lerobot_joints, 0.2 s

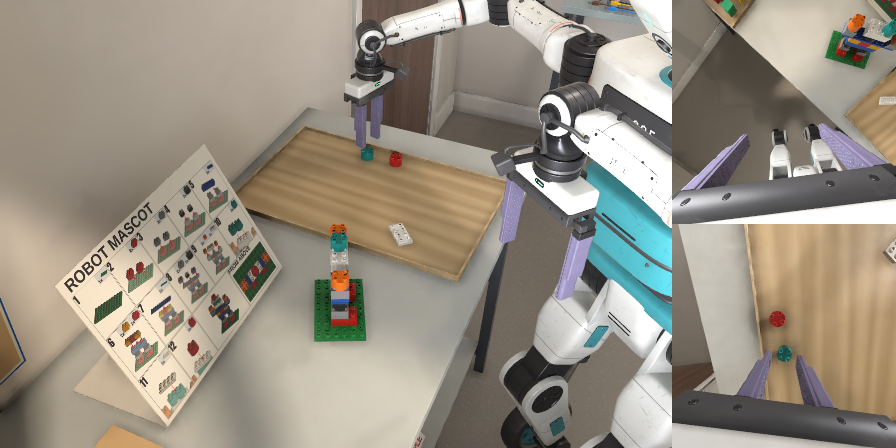R joints 86 101 -101 83 -87 76 -133, 280 -660 63, 0 1 -100, 91 41 0, 44. L joints 109 25 -85 108 111 -97 85, 368 60 277, 0 0 -100, 0 -100 0, 128. Torso joints 353. Base. Camera 977 673 1001, -32 -71 -63, -91 42 0
{"right_j1.pos": 85.9, "right_j2.pos": 100.8, "right_j3.pos": -100.6, "right_j4.pos": 82.5, "right_j5.pos": -86.9, "right_j6.pos": 75.7, "right_j7.pos": -133.2, "right_grip.pos": 35, "left_j1.pos": 109.0, "left_j2.pos": 25.1, "left_j3.pos": -85.0, "left_j4.pos": 108.0, "left_j5.pos": 110.5, "left_j6.pos": -96.8, "left_j7.pos": 84.9, "left_grip.pos": 100, "t1.pos": 352.7, "forward.pos": 0.0, "left.pos": 0.0, "turn_left.pos": 0.0}

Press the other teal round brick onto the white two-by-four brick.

{"right_j1.pos": 85.0, "right_j2.pos": 100.3, "right_j3.pos": -101.9, "right_j4.pos": 82.3, "right_j5.pos": -86.5, "right_j6.pos": 73.3, "right_j7.pos": -133.2, "right_grip.pos": 35, "left_j1.pos": 109.0, "left_j2.pos": 25.1, "left_j3.pos": -85.0, "left_j4.pos": 107.9, "left_j5.pos": 110.5, "left_j6.pos": -96.8, "left_j7.pos": 84.9, "left_grip.pos": 100, "t1.pos": 352.7, "forward.pos": 0.0, "left.pos": 0.0, "turn_left.pos": 0.0}
